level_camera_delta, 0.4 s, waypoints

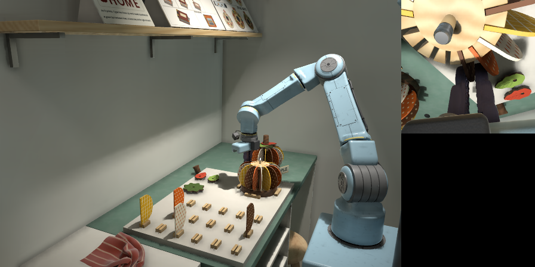R 188 463 1294, 1 100 0, -75 1 -66, 8. Base. Camera 581, 0 26 97, 100 0 0

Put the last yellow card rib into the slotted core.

R499469500500500500501 B500500500
